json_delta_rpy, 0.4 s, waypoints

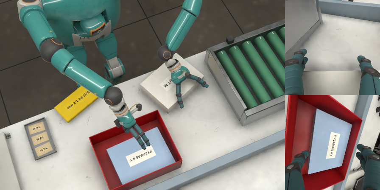R 737 -24 143, 48 16 -86, 82 27 51, 123, tips 0 -71 145, 12 70 147, -12 70 146. L 616 306 49, 71 28 -64, 32 -95 -6, 126, tips 0 75 145, 12 -74 147, -12 -73 147. Camera 1338 -212 1767, -42 16 -89, 39 92 -2

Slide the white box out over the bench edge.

{"right": {"position": {"x": 0.5, "y": -0.1, "z": 0.5}, "grip": 0.97, "thumb": {"thumb_x": 0.0, "thumb_y": 0.0, "thumb_z": -0.1}, "index": {"index_x": 0.0, "index_y": 0.5, "index_z": -0.1}, "middle": {"middle_x": 0.0, "middle_y": -0.1, "middle_z": 0.1}}, "left": {"position": {"x": -76.4, "y": -9.3, "z": -4.2}, "rotation": {"roll": 0.4, "pitch": 0.3, "yaw": 10.2}, "thumb": {"thumb_x": 0.0, "thumb_y": 0.6, "thumb_z": 0.2}, "index": {"index_x": 0.0, "index_y": 0.1, "index_z": 0.1}, "middle": {"middle_x": 0.0, "middle_y": -0.2, "middle_z": 0.3}}}
